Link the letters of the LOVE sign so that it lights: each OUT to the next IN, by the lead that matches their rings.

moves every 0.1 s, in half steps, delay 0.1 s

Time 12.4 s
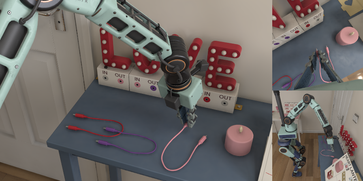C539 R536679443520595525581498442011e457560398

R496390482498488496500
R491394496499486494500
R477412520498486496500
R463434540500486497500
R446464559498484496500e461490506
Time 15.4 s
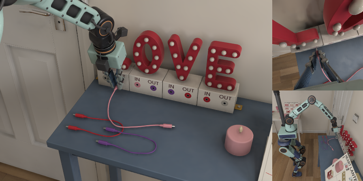C539 R484689495511595529593500463011e433571419

R505498516
R507496520
R510496523
R509496524503500500500
R511494526
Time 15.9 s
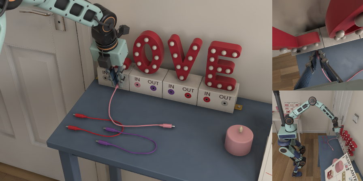C539 R485689498510596527593500464011e434574421

R508494519
R508494519505500496500
hold
hold
R503498510
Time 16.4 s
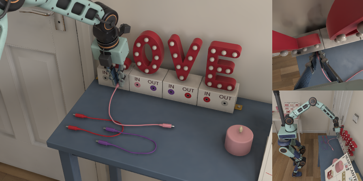C539 R485689498510596525593500464011e434575421

R500500500
R498500496
R498502493
hold
hold
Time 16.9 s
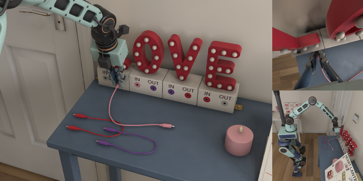C539 R485689498511595529593500464011e433573420

R500500497
R500502500497500500519
hold
hold
hold
R500496500
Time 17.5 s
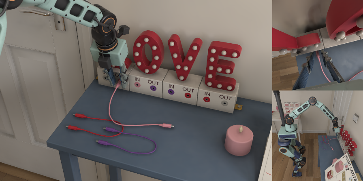C539 R485689498511595528593500464030e433574420

R498482496500502500500
R498464489502504501500
R502450477502510501500
R512446464503518502500
R525458456504530505500
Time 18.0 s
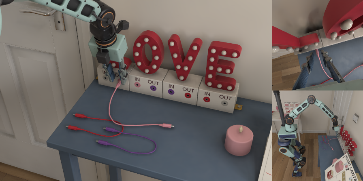C539 R485681494512595528591501459030e431566415

R538476449506542509500
R552494441507554510500
R563500432509566512500
R566506432508570513500
R569510432505572514500e504510508
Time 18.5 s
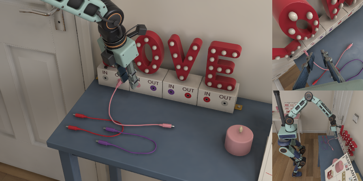C539 R498677479517594528561512421030e432561410

R568514433499570512500e495524524
R564516435492570507500e488536536
R558518443486564499500
R551524448479558494500
R540534460479546492500
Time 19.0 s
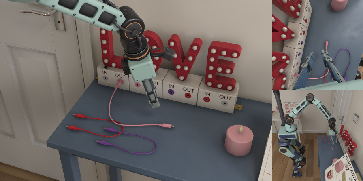C539 R515681461525596510502510400030e430572420

R528542469482536491500
R516546482489522494500
R509542492495510496500
R504526495
R500508500
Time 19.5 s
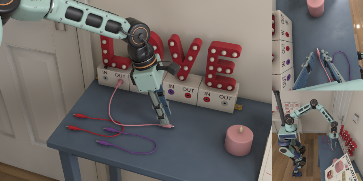C539 R520692456529595492478499402030e429585427

hold
hold
hold
R501504498
R501510498
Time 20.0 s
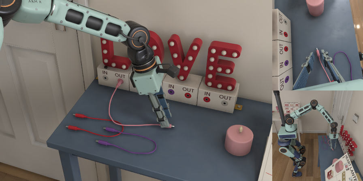C539 R520692456530595493479499402030e429585427

R501512496
R500510497501500498500
R501510498
R500512500
R500514500
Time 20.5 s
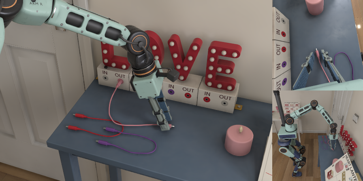C539 R521695455530595493478500402030e429586428

R499512502
R500510500
R500500500
hold
hold
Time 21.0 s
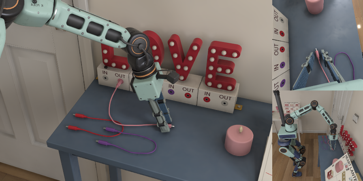C539 R521696455530595493478500402030e430586428

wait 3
R500500500500500500490
R500500500500500500490
R500500500500500500490
R500500500500500500477
hold
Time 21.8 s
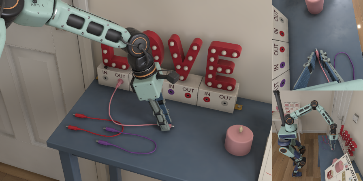C539 R521696455530595493479500402018e430586428

hold
hold
hold
R499492502
R498474503502496501500
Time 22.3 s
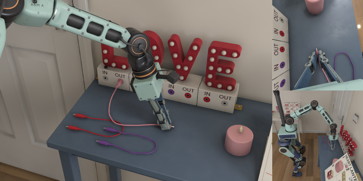C539 R520696455530595493479500402011e429586428

R494460508505488504500
R486458515511476506500
R478466523515462506500
R468476529518450506500
R464482535516440502500
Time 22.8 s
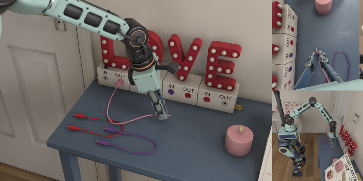C539 R517687459527596508501508400011e433570418

R458486543511432498500
R452488547505428494500
R451492548497426490500
R451494548494428488500
R453498550491428488500
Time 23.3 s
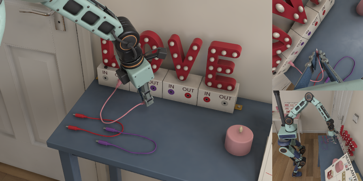C539 R504684471518594527562510422011e439562409

R461502546493436490500e502508507
R468512543493446492500e505516514
R476518539494462495500e511520516
R490526533497476498500e514524518
R499524522501488498500
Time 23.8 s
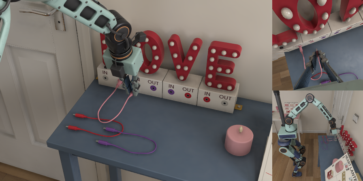C539 R496686483512595528592500460011e441566413

R502514511
R502502501500500500500
R500500500
hold
hold
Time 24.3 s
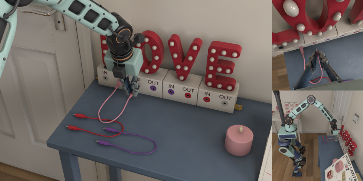C539 R496689485511595529593500463011e442568414

R500500503
R504500511501500498500
R507500518
R508500519
R508500519
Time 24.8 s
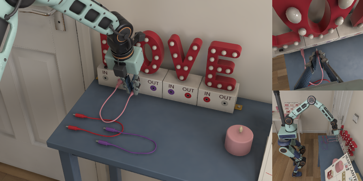C539 R497689488512595529593500463011e442570415

R507500518
R506500515
R506498515
R510498520
R510496523
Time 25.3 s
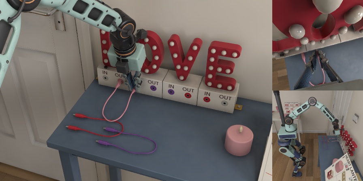C539 R498689491511595528593500463011e443573417

R511494526
R511494526504500498500
R509494522
hold
hold
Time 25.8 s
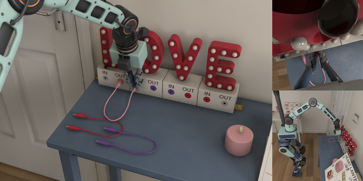C539 R499689493510596526593500463011e444575419

hold
R506498509
R500500500
R499500494
R498500493
hold
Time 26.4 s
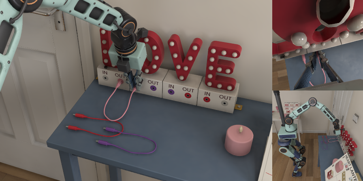C539 R499689493512595529593500463011e443573417

hold
R500500497
R500502500499500502519
hold
hold
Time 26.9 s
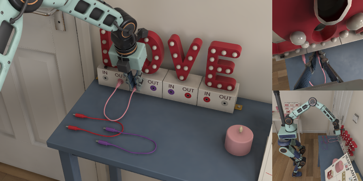C539 R499690493511595529593500463022e444573417

hold
R500496500
R496480495
R492460487500496497500
R480446477499486494500
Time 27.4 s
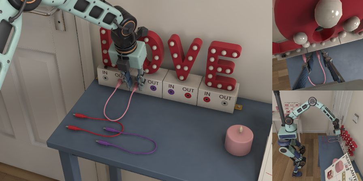C539 R498685491512595529593500464030e442570415

R470446470497474490500
R457460468495458484500
R447480468493446480500
R437496468491436478500
R431504466490426477500
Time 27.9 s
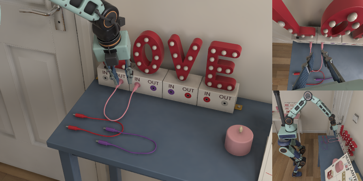C539 R486677483514594530599484505030e436557405

R429506464488422479500
R431510466486422485500
R432512467485422494500
R437514468484424505500e531498486
R441516468482428517500e550510497
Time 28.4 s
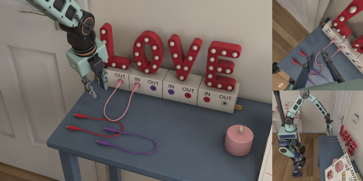C539 R467679474503597526567479571030e439552397

R445520474482432527500e564524508
R457530480486444529500
R466540485488458529500
R478546489493474520500
R490544493497488510500
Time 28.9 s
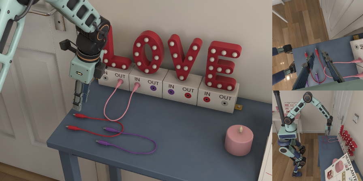C539 R457688468473596509530500595030e453561402

R497528498499496504500
hold
hold
hold
R501502498
R503508500502502501500
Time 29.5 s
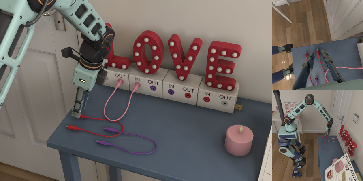C539 R456692468471595508528501596030e456564403

R504510501
R506512499
R503510500501502498500
R500510500
R500510500500500500500
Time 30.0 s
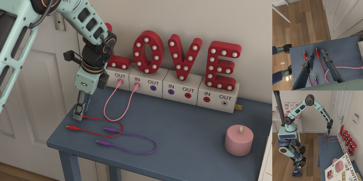C539 R457695468471595509529500596030e457565404

R500512500
R500512500
R500512500
R500500500
hold
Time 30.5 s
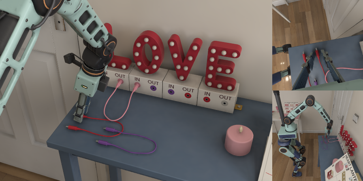C539 R457696468471595509529500596030e458566405

hold
hold
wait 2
R500500500500500500470
hold
hold
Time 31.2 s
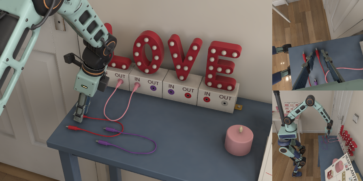C539 R457696468471595509529500596022e458566405

hold
hold
hold
hold
R501484498501502498500
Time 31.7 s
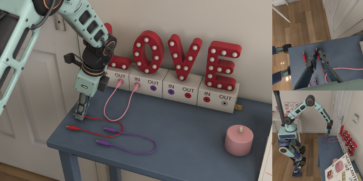C539 R457696468471595509529500596011e458566405

R504464498501504498500
R512438494502510494500
R520420493500518490500
R528400489501526486500
R538388489502530484500
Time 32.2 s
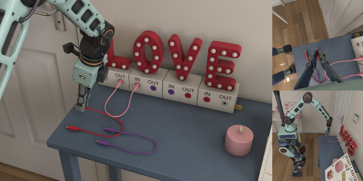C539 R460682467478597513539497592011e449554395

R544386488505532484500
R550386493508534483500
R557390498508534483500
R566392502508534483500
R574400511508530486500
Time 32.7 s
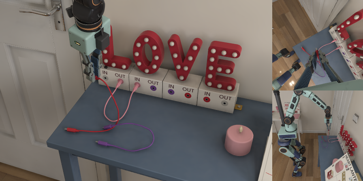C539 R474651464499597523564483575011e437542379

R584408518510528487500
R594422525507528490500
R603434530509530492500
R608456523508536496500
R608474513510542500500
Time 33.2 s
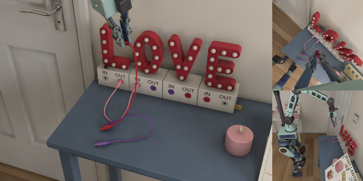C539 R499629470515595528580472553011e440543381

R601498499511550506500
R593524480510558510500
R578554463512564514500
R560576453514568518500
R552594451514564518500
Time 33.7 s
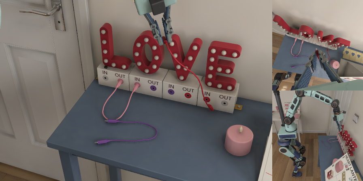C539 R523635465521594528597478502011e448548386

R547604458510552517500
R549612472507538518500
R552612487505526514500e560552537
R557612500504516511500e566564539
R557606510504506508500
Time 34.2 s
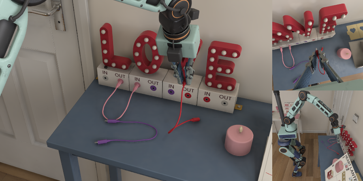C539 R537664458517595527593494464011e462560394

R555600514502500507500
R546586519502498504500
R532566521502498504500
R522546521502498501500
R512526514
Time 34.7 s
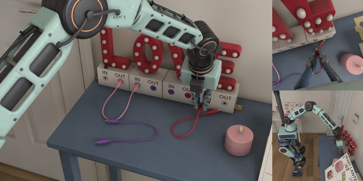C539 R549687462511595528593501462011e477579400

hold
hold
hold
hold
R500500503
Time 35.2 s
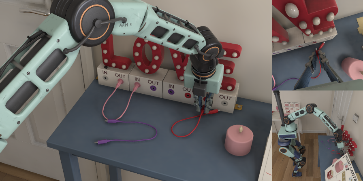C539 R550689463511595528593500463011e478580401

R504500511
R507502518500498500500
R509502522
R507500520
R507500518
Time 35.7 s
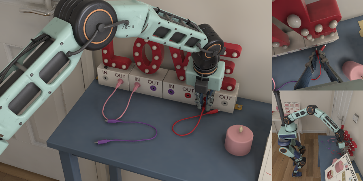C539 R551689467511595528593500464011e479584403

R507498518
R507498518
R507498520
R509496522
R509496524
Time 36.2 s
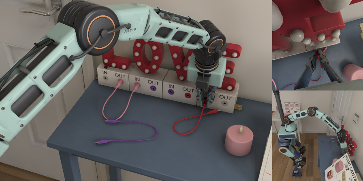C539 R552689470510596527593501464011e480588405

R510494527501500498500
R507494520
R507494520
R507494520
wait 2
R503496510
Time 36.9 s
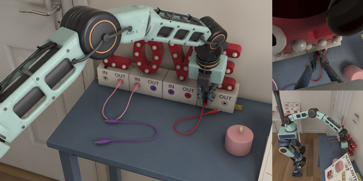C539 R553689471509596525593501464011e480591406

R499498502
R497500498
R496500495
hold
hold
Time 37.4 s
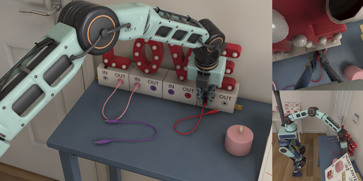C539 R553689471511596528593500464011e479587405

R498500499
R500502500500500500519
hold
hold
hold
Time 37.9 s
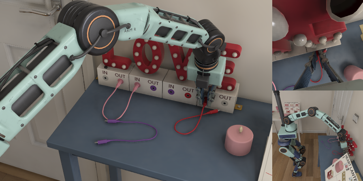C539 R553689471511595528593500464022e479588405

hold
hold
R501496498
R499480494
R494460488500502500500
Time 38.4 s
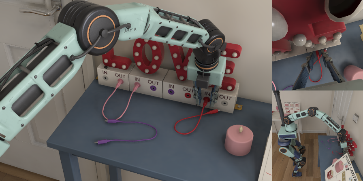C539 R553688470511596528593500464030e479586404

R490446483500508500500
R484444481501516498500
R479462484500528497500
R474484488500540497494
R470506490502554501500
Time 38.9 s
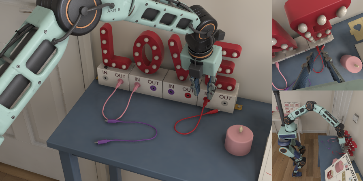C539 R548677466518595525584498445030e469574403

R466516489505564504500
R464524491501564506500
R466528492497560508500
R475540494495548506500
R481550496495534504500
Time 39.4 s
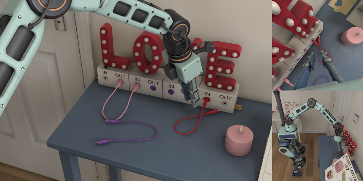C539 R539684464525596514543502410024e457575413

R490552497496518502500
R496548499497508500500
R498530499
hold
hold
